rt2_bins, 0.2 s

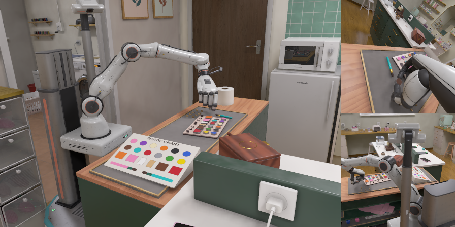R 638 318 34, 0 0 -100, 56 -83 0, 8, tips 25 45 154, 25 86 156, 9 61 95, -14 58 84, -30 57 77. Base. Camera 1099 -1121 535, -42 85 -33, 90 43 -4

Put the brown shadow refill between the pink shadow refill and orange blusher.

0 148 97 129 129 127 130 255 128 128 128 128 128 128 128 128 126 128 128 126 128 128 127 128 128 128
